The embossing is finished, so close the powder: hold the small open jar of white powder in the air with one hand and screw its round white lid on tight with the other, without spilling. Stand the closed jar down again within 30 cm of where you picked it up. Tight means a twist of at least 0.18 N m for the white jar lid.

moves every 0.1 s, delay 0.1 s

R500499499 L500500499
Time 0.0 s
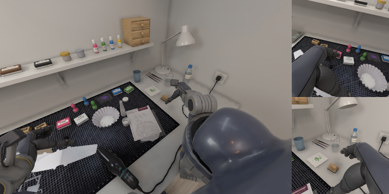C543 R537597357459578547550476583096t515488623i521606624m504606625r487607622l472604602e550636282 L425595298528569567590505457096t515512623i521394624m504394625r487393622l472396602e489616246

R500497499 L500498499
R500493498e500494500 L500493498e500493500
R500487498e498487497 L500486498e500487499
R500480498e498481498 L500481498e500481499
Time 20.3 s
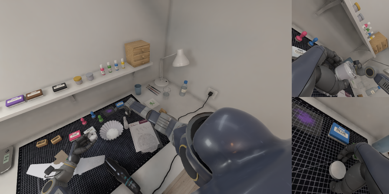C543 R463688400500600500462500592058t515511624i524583625m507583626r490541566l479539560e528616322 L428649322579496561561500421033t515477624i521429626m503429626r488440622l472438609e470629238

Ri500495500m500495500
Rt500504500i500495500m500495500
Rt500504500i500495500m500495500
Ri500495500m500494500
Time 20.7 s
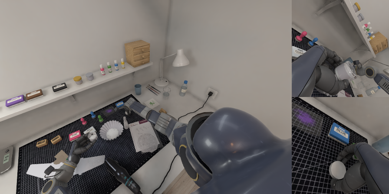C543 R463688400500600500462500592045t515517624i524577625m507577626r490541566l479539560e528616322 L428649322579496561561500421033t515477624i521429626m503429626r488440622l472438609e470629238

Rt500504500i500495500m500494500
Rt500500499i499500500m500499500
Rt501508499i499498500m500497499r500500499l500500499
Rt501516497i499495499m499494497r500500497l500500497
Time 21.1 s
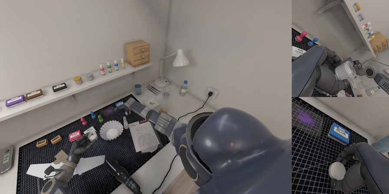C543 R463688400500600500462500592042t515517624i524574625m507574626r490541566l479539560e528616322 L428649322579496561561500421033t515477624i521429626m503429626r488440622l472438609e470629238

Rt501522496i499491498m499490497l501500497
Rt501520496r500500497
Rt501520496i499490498m500489497r499500497l501501497
hold
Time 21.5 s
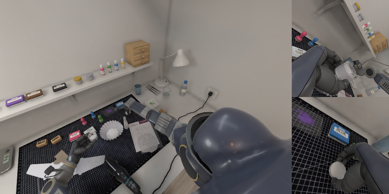C543 R463688400500600500462500592039t515519624i523573625m506574625r491540562l479539557e528616322 L428649322579496561561500421033t515477624i521429626m503429626r488440622l472438609e470629238

Rr500500497
Rr500501497l500500498
hold
Rr500501497l500500498
R500498499500499500500
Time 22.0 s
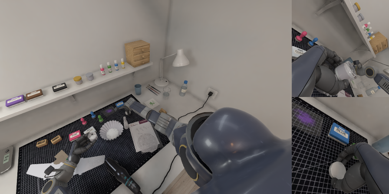C543 R463688400500600500462500592039t515519624i523573625m506574625r490541558l479540553e528616322 L428649322579496561561500421033t515477624i521429626m503429626r488440622l472438609e470629238

R500494499500496500500
R500489499501492500500r499501499l500501499
R500481498501485500500
R500474497500479500500
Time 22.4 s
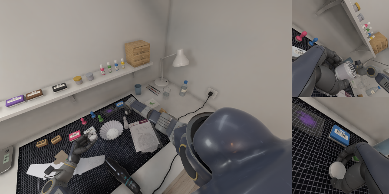C543 R463686400500600500456500590039t515519624i523573625m506574625r490542557l479540552e529616322 L428649322579496561561500421033t515477624i521429626m503429626r488440622l472438609e470629238

R499468493500473500500
R498466486500468500500e516491509
R496467480500466500500
R495469476499465500500
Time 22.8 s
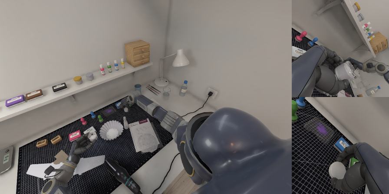C543 R463674397500600500425500566039t515519624i523573625m506574625r490542556l478541551e537614325 L428649322579496561561500421033t515477624i521429626m503429626r488440622l472438609e470629238

R494471472499465500500
R494471470500465500500
R494472469500466500500
R494472469499466500500
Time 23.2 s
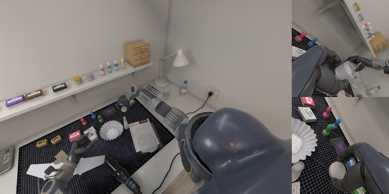C543 R460661386500600501402500520039t515519624i523573625m506574625r490542556l478541551e539611327 L428649322579496561561500421033t515477624i521429626m503429626r488440622l472438609e470629238

R493472468499465500500
R493472468499466499500t500520495i500491498r500501499l500501499
R493473468499466499500e486480513
R493473468500466500500
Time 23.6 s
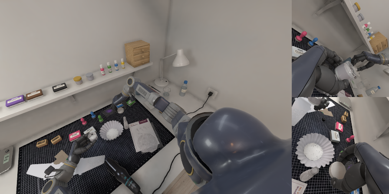C543 R457649373500600500405500469039t515519624i523573625m506574625r490542556l478541551e536606331 L428649322579496561561500421033t515477624i521429626m503429626r488440622l472438609e470629238

R492473467500466500500
R490474466499466499500
R486476464499466499500
R482478461500467499500
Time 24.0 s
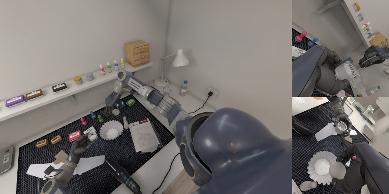C543 R454638360499600500433500426039t514519624i524572625m506574625r490543555l478542551e528598335 L428649322579496561561500421033t515477624i521429626m503429626r488440622l472438609e470629238

R477482460500470499500
R473486459500473500500e462483496
R471491460500477500500e462484493
R469494461500480500500t503520496
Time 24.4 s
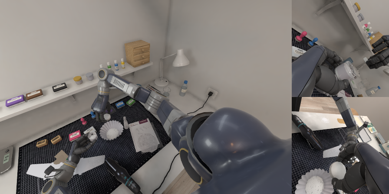C543 R444630343500600500473500404039t514519624i524572625m506574625r490543555l478542551e514592335 L428649322579496561561500421033t515477624i521429626m503429626r488440622l472438609e470629238

R468495462500481500500
R470495463500482500500
R475496468500485500500
R482497476500489500500
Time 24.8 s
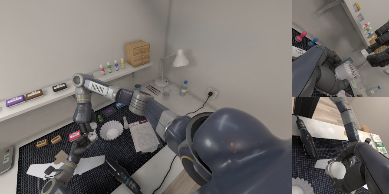C543 R431628327500600500503500400039t515519624i524573625m506573625r490543555l478542551e497586329 L428649322579496561561500421033t515477624i521429626m503429626r488440622l472438609e470629238

R491498487500494500500
hold
hold
hold
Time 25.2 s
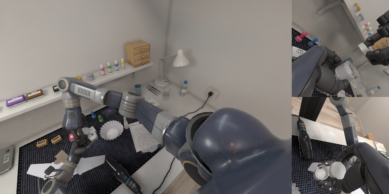C543 R425627321500600500514500401039t515519624i524573625m506573625r490543555l478542551e489583324 L428649322579496561561500421033t515477624i521429626m503429626r488440622l472438609e470629238

hold
hold
R502500500
hold
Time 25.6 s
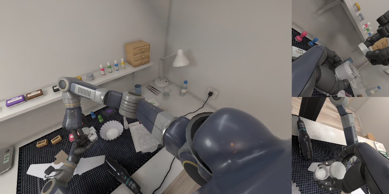C543 R425627321500600500513500401039t515519624i524573625m506573625r490543555l478542551e490583324 L428649322579496561561500421033t515477624i521429626m503429626r488440622l472438609e470629238

hold
hold
R505505499
R508511500
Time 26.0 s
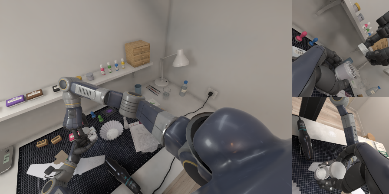C543 R426627321500600500513500401039t515519624i524573625m506573625r490543555l478542551e490583324 L428649322579496561561500421033t515477624i521429626m503429626r488440622l472438609e470629238

R510516501
R510519501
R507517501
R503513500
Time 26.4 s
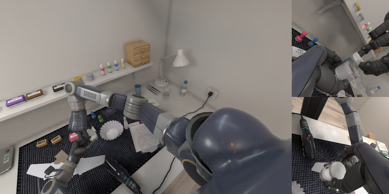C543 R429634321500600500513500401039t515519624i524573625m506573625r490543555l478542551e493588325 L428649322579496561561500421033t515477624i521429626m503429626r488440622l472438609e470629238

R501509499
R500507498e498498500
R500506498
R501505499
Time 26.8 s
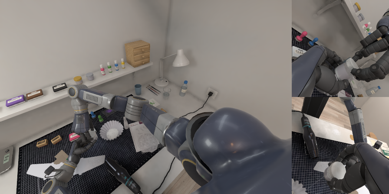C543 R430639322500600500513500401039t515519624i524573625m506573625r490543555l478542551e494589325 L428649322579496561562500421033t515477624i521429626m503429626r488440622l472438609e470629238

R501505499
R501506498
hold
hold
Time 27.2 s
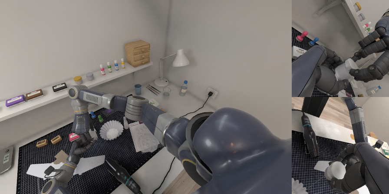C543 R429640322500600500513500401039t516519624i524573625m506573625r490543555l478542551e494589325 L428650321579497562562499421033t514477624i520429626m503429626r488440622l472438609e470629238

hold
hold
hold
hold
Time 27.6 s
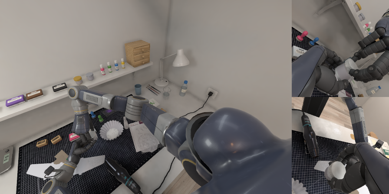C543 R429640322500600501513501401039t516519624i524573625m506573625r490543555l478542551e494590325 L428650321579497562562499421033t514477624i520429626m503429626r488440622l472438609e470629238

R502497498
R501490498
R499483498
R497477497t500520495i498490498
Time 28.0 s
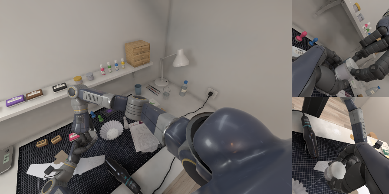C543 R429638322500600501513501401039t516519624i524573625m506573625r490543555l478542551e494589326 L428649322579496561561500421033t514477624i520429626m503429626r488440622l472438609e470629238

R495477497
R493482497
R494488497
R496492498
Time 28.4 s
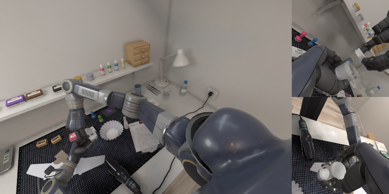C543 R427629321500600500513500401039t515519624i523573625m506573625r490543555l478542551e491585325 L428649322579496561561500421033t515477624i521429626m503429626r488440622l472438609e470629238

R499495499
hold
hold
hold
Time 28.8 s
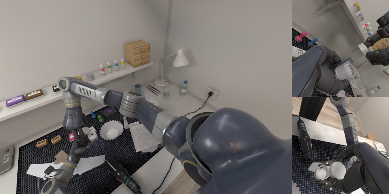C543 R426627321500600500513500401039t515519624i523573625m506574625r490543555l478542551e490583325 L428649322579496561561500421033t515477624i521429626m503429626r488440622l472438609e470629238

R505505500
R509510502
R511514503
R511516503
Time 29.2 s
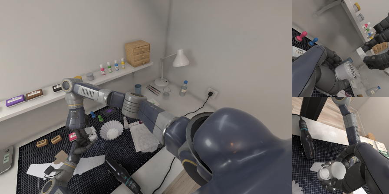C543 R428630322500600500513500401039t515519624i523573625m506574625r490543555l478542551e492585326 L428649322579496561561500421033t515477624i521429626m503429626r488440622l472438609e470629238

R508515501
R503513499
R501509499
R501507499
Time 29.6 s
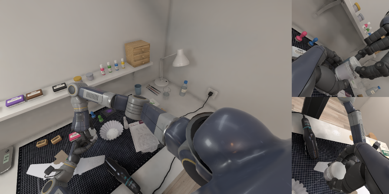C543 R430637322500600500513500401039t515519624i523573625m506574625r490543555l478542551e494589326 L428649322579496561561500421033t515477624i521429626m503429626r488440622l472438609e470629238

R501506499
R501505499
R501503499
R501502499
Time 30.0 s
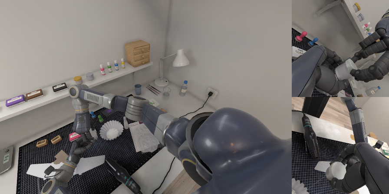C543 R430639323500600500513500401039t515519624i523573625m506574625r490543555l478542551e494590325 L428649322579496561561500421033t515477624i521429626m503429626r488440622l472438609e470629238

R501501499
hold
hold
hold
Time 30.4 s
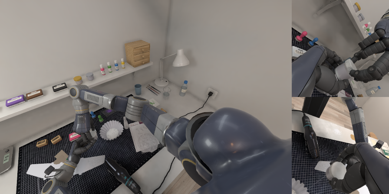C543 R430640323500600500513500401039t515519624i523573625m506574625r490543555l478542551e494590325 L428649322579496561561500421033t515477624i521429626m503429626r488440622l472438609e470629238

hold
R501500499500506500500
R501500499500513500500e511505506
R501500499500521500500
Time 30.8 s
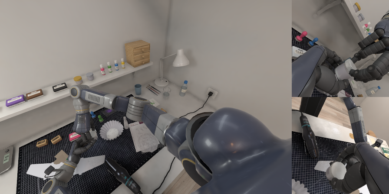C543 R430640323500600500507500400039t514519624i523572625m506574625r490543555l478542551e496591326 L428649322579496561561500421033t515477624i521429626m503429626r488440622l472438609e470629238

R501501499500529500500
R501501499500537500500
R501500499500542500500e539526504
R501500499500545500500
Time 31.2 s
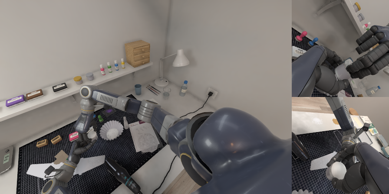C543 R430640322500600500461500408039t514520624i523573625m506574625r490543555l478542551e507599328 L428649322579496561561500421033t515477624i521429626m503429626r488440622l472438609e470629238

R501500499500546500500
R500500499500546500500
R500501499501546500500
R500501499501545500500
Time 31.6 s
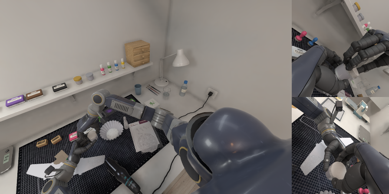C543 R430640322500600500412500453039t514520624i523573625m506574625r490543555l478542551e522610327 L428649322579496561561500421033t515477624i521429626m503429626r488440622l472438609e470629238

R500500500500545500500
R500501500500546500500e503513487
R500501499500546499500
R500501499500545499500
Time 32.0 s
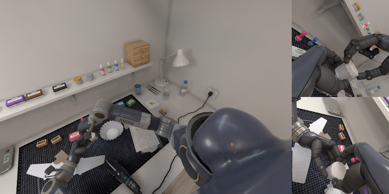C543 R430640322499600500402499519039t514519624i523572625m506574625r490543555l478542551e528618320 L428649322579496561561500421033t515477624i520429626m503429626r488440622l472438609e470629238

R500500499501545499500t503520496
R500500499501546499500
R500500500500546499500e467496492
R500501500500546499500
